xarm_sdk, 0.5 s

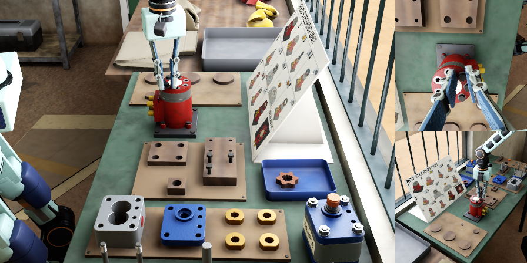R 462 28 968, 0 1 -100, -100 -3 0, 19. Base. Camera 314 -1096 1527, 16 83 -53, 98 -21 -2
arm.set_servo_cartesian([462.0, 27.6, 968.0, 180.0, 0.3, -88.1])
arm.set_gripper_position(116)
base.move(0.0, 0.0, 0.0)

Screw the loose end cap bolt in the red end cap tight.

arm.set_servo_cartesian([467.7, 30.7, 968.0, 180.4, 0.0, -21.6])
base.move(-0.1, 0.1, 0.0)
